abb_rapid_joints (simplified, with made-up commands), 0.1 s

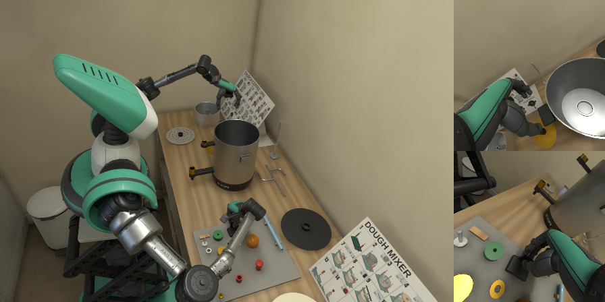R joints 62 54 -66 105 -82 66 123, 431 -120 48, 1 -1 -100, -12 99 -1, 3, tips 15 37 125, 24 55 126, 6 55 125, -10 40 66, -21 39 59. L joints 76 68 -38 111 71 -91 38, 513 304 324, 1 -6 -100, -100 -5 -1, 66, tips 15 -6 125, 24 -87 125, 6 -87 126, -10 -40 66, -21 -39 60. Torso joints 230. Base. Camera 140 -808 1034, 25 73 -64, 96 -28 6
T_ROB_R: MoveAbsJ [61.7,53.9,-66.3,105.1,-81.8,66.1,123.3], v10, fine, tool0;
T_ROB_R: g_MoveTo 3.0;
T_ROB_R: Set_thumb [15.3,36.9,124.5];
T_ROB_R: Set_index [23.8,55.0,125.5];
T_ROB_R: Set_middle [6.1,54.7,125.5];
T_ROB_R: Set_ring [-9.9,39.9,65.8];
T_ROB_R: Set_little [-21.4,39.4,59.2];
T_ROB_L: MoveAbsJ [76.3,67.8,-38.3,111.3,71.1,-91.2,38.4], v10, fine, tool0;
T_ROB_L: g_MoveTo 65.9;
T_ROB_L: Set_thumb [14.9,-6.3,124.6];
T_ROB_L: Set_index [24.1,-87.0,125.4];
T_ROB_L: Set_middle [5.9,-87.2,125.6];
T_ROB_L: Set_ring [-9.8,-40.3,66.1];
T_ROB_L: Set_little [-21.0,-39.3,59.6];
Set_torso [229.9];
Set_base [0.0,0.0,0.0];

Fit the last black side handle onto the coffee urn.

T_ROB_R: g_MoveTo 0.0;
T_ROB_R: Set_thumb [16.1,51.8,119.9];
T_ROB_R: Set_index [22.8,49.0,123.5];
T_ROB_R: Set_middle [5.6,50.2,122.8];
T_ROB_R: Set_ring [-9.9,39.9,63.2];
T_ROB_R: Set_little [-20.4,39.4,56.2];
T_ROB_L: g_MoveTo 66.0;
T_ROB_L: Set_thumb [14.9,-6.6,124.6];
T_ROB_L: Set_index [24.1,-87.3,125.4];
T_ROB_L: Set_middle [5.9,-87.4,125.6];
T_ROB_L: Set_ring [-9.9,-40.4,66.2];
T_ROB_L: Set_little [-21.4,-39.3,58.9];
